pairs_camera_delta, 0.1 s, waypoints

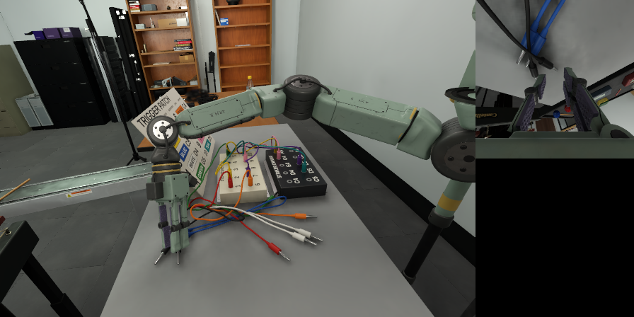R -147 185 502, 10 99 -4, 83 -11 -54, 32. Base. Camera 447, -6 -87 -49

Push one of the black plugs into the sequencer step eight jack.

position x=+2 y=+10 z=+6 rotation rx=-1.2 ry=+4.9 rz=+2.4 | base forward=+0 left=+0 turn_left=+0.0
